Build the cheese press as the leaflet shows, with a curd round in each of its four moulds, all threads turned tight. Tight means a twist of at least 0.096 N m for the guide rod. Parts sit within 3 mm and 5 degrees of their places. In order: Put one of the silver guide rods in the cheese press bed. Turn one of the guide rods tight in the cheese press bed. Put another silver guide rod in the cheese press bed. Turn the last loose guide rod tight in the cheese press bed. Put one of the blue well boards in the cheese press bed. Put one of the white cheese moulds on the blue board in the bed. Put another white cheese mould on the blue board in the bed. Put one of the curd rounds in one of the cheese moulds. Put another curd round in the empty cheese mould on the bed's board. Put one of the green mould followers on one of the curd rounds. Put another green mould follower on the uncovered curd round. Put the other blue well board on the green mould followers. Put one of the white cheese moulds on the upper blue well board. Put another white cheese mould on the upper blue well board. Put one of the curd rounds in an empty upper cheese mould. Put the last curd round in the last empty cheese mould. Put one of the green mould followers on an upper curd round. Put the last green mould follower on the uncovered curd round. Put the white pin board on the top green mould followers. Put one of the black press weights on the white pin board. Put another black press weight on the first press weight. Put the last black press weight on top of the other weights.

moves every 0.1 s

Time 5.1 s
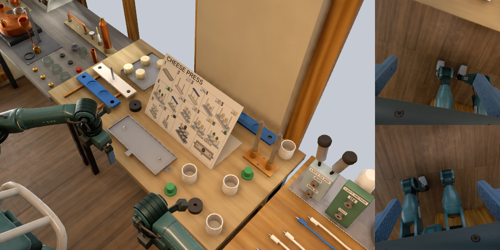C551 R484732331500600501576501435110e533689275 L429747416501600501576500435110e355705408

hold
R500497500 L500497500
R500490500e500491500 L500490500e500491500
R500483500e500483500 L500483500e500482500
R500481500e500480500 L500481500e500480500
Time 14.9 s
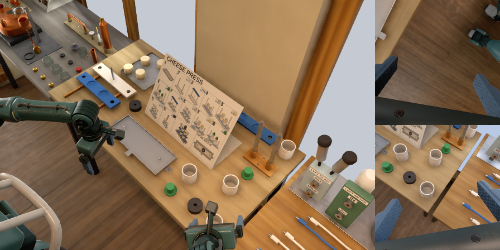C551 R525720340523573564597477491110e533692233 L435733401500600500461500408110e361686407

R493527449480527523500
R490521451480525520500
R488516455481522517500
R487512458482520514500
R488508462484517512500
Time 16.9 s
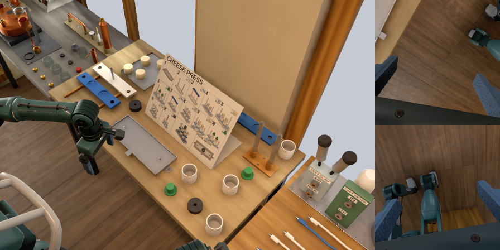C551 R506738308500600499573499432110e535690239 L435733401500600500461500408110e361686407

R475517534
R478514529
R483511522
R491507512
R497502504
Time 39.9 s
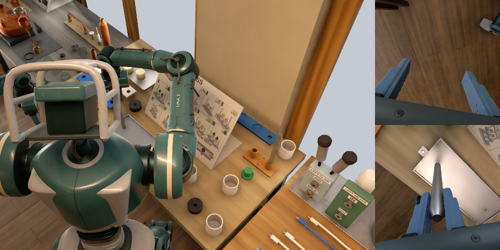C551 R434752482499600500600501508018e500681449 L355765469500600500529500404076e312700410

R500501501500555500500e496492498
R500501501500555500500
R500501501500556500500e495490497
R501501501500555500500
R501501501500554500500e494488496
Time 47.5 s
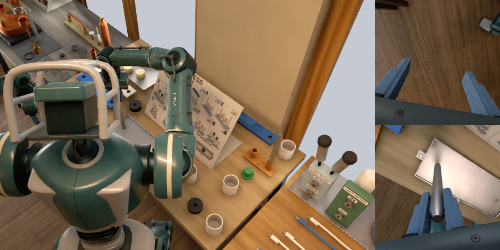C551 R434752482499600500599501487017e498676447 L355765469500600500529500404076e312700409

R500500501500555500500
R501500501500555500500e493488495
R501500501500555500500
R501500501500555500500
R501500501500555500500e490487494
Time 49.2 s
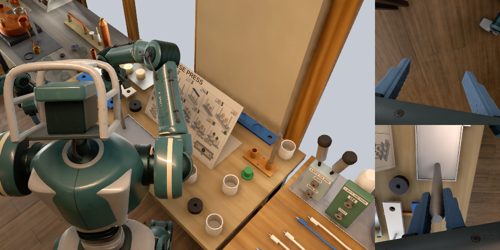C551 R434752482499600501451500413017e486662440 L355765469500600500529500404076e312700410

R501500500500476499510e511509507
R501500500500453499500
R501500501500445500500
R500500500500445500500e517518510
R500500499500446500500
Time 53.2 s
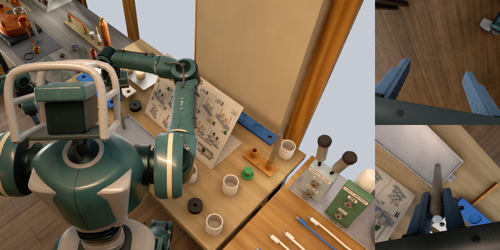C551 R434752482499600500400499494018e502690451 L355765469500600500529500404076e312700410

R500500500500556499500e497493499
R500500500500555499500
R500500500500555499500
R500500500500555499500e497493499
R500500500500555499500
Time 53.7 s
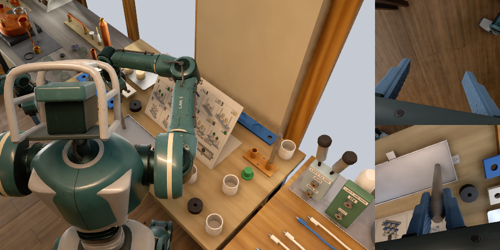C551 R434752482499600500445499583017e502687450 L355765469500600500529500404076e312700409

R500500500500555499500e497494499
R500500500499555499500
R500500500499555499500e496491498
R500500500499555499500
R500500500499555500500
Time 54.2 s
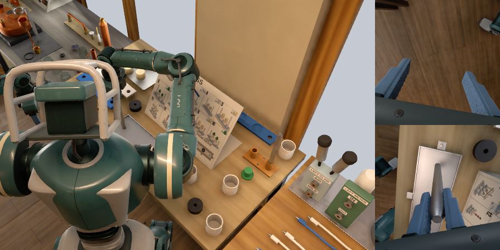C551 R434752482499600500544500590017e501683450 L355765469500600500529500404076e312700410

R500500500499555500500e497492498
R500500500499555500500
R500500500499555500500
R500500501500554500500e496490497
R500500501500554500500
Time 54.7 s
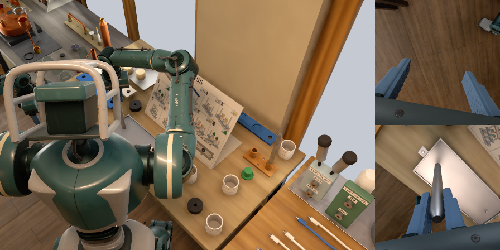C551 R434753482499600500600501509017e499678448 L355765469500600500529500404076e312700410

R500500501500556500500e495490497
R500500501500556500500
R500500501500555500500e494489496
R501500501500555500500
R501500501500555500500e492487495
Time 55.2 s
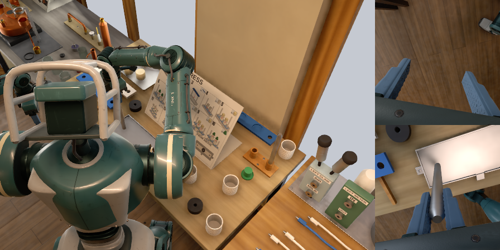C551 R434753482499600501557501418017e496673446 L355765469500600500529500404076e312700410

R501500501500555500500
R501500501500553499500
R501500501500545499500e491490494
R501500501500535499500
R501500500500531499500e485485491
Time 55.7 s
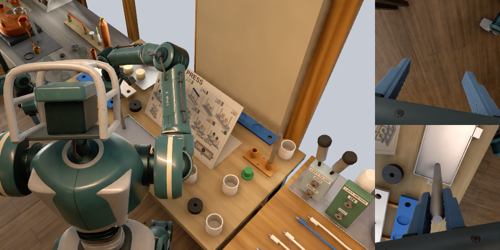C551 R434753482499600501472500404017e492668444 L355766469500600500529500404076e312700410

R502500500500524499500e476478486
R501499501500512499500
hold
hold
R502499501500500499500
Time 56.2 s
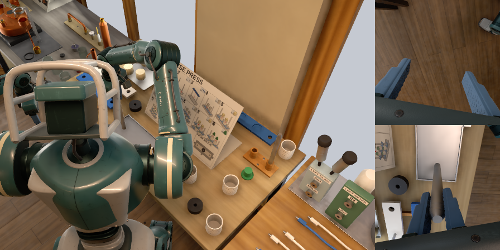C551 R434753482499600501452500413017e486662440 L355765469500600500529500404076e312699410

R500500500500500500500
hold
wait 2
R501500500500478499510e510508506
R501500500500456499500
R501500501500449500500
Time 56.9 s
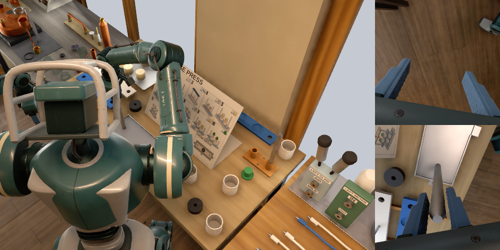C551 R434753482500600501482501402027e489665443 L355765469500600500529500404076e312699410

R500500500500449501500
R499500499500448500500e510511506
R500500500500448500500
R500500500500449500500e507510505
R500500500500449500500
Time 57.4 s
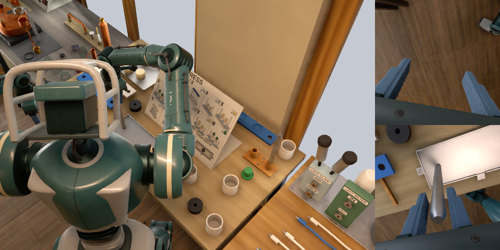C551 R434752482499600501571502430027e495671446 L355765469500600500529500404076e312699410

R500501499500449500500
R500501500499448500500e506510503
R500500500499448500500
R499500500500448500500
R500500500500449500500e505508502
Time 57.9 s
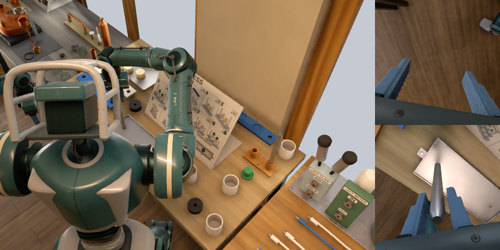C551 R434753482499600500598501519027e499678448 L355765469500600500529500404076e312700410

R500500500500449500500
R499499500500449500500e503507502
R500500500500448500500
R500500500500448500500e502507502
R500501500500449500500
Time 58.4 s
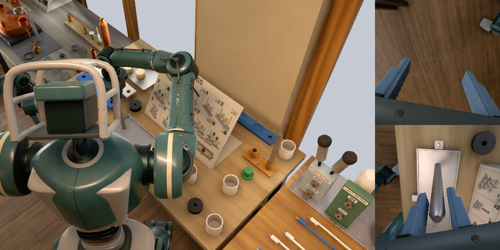C551 R434752482499600500539500592027e500682449 L355765469500600500529500404076e312699410

R500500500500448500500e502506501
R500500500500448500500
R500500500500449500500
R500500500499449500500e501505501
R500500500500449500500
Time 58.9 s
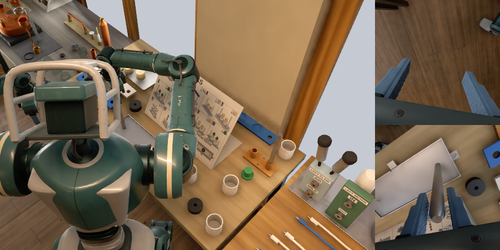C551 R434753482500600500446500584027e501686450 L355765469500600500529500404076e312699410

R500500500500448500500
R500501500500448500500e501505501
R500500501500449500500
R500500500500449500500
R500500500500448500500e503504500
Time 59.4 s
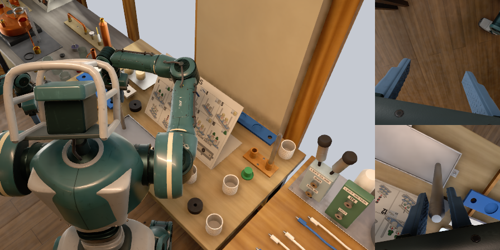C551 R434753482500600500400500502027e502689451 L355765469500600500529500404076e312699410

R500500500500448501500
R500500500500452500500
R500500500500470500500e501501500
R499500500500490500500
hold
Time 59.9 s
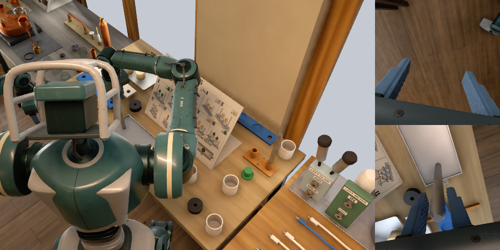C551 R434753482500600501420501440027e502690451 L355765469500600500529500404076e312699410

hold
R500500500500522500472
R500500500500543500500e499495499
R500500500500550500500
R500500500500550500500
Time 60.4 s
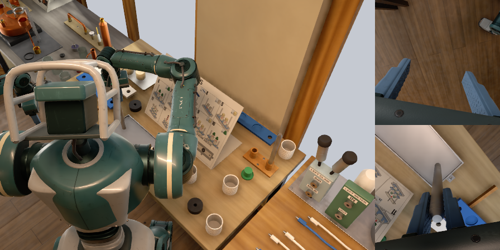C551 R434753482500600501401500487017e502689451 L355765469500600500529500404076e312700410

R500500500500551500500e499494499
R500500499500551499500
R500500499500551499500
R500500500500551499500e497494499
R500500500499550499500
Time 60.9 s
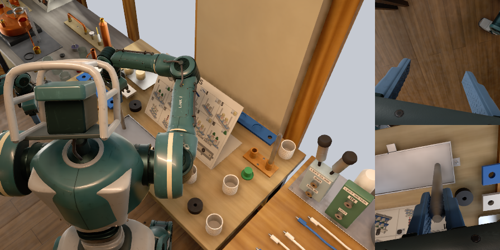C551 R434753482499600500432499574017e502686450 L355765469500600500529500404076e312699410

R500500500499550499500e495493499
R499500500499551499500
R499500500499551499500
R499500500499551500500e498493498
R499500500499551500500
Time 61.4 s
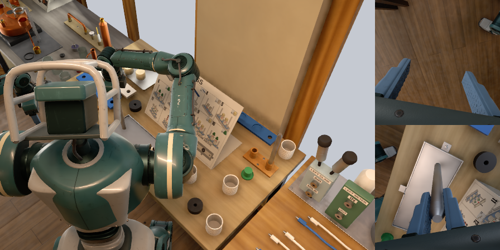C551 R434753482499600500521500598017e501683450 L355765469500600500529500404076e312699410

R499500500499551500500
R499500500499551500500e496492498
R499500501499550500500
R500500501499551500500
R500500501500552500500e496491497
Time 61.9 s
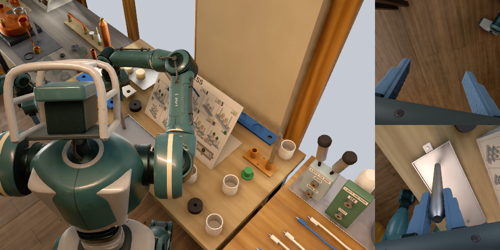C551 R434753482499600500592501540018e499679449 L355765469500600500529500404076e312699410

R500500500500549500500
R500500500500530500500
hold
R500500500500502501500
hold
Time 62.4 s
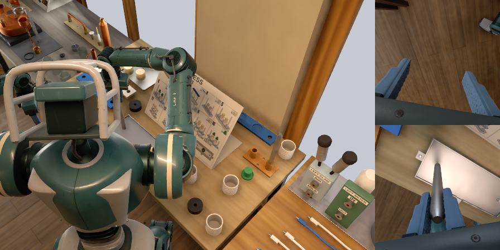C551 R434753482499600500600501494018e498677448 L355765469500600500529500404076e312700410

hold
R500500500500500500519
hold
hold
hold
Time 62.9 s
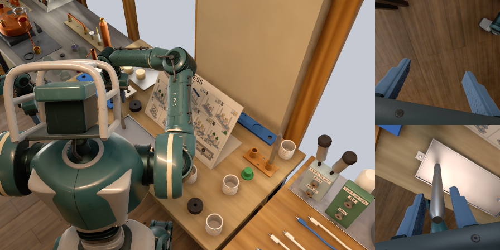C551 R434753482499600500600501494037e498677448 L355765469500600500529500404076e312700410

R500498500
R500488500
R500476500e501486495
R500468500e501483494
R502468500500499500500e504486494
